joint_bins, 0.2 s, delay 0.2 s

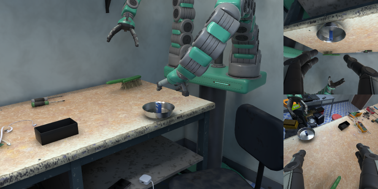R joints 21 -2 20 34 -4 8 15, 527 -225 316, 61 39 -69, 70 -67 24, 126, tips 0 -75 146, 12 74 147, -12 74 147. L joints 17 19 0 15 39 34 134, 621 162 164, -31 -75 -59, 91 -40 3, 65, tips 0 42 146, 12 -41 147, -12 -41 147. Camera 1460 868 491, -66 -68 -31, -71 70 -3

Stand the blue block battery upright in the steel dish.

done
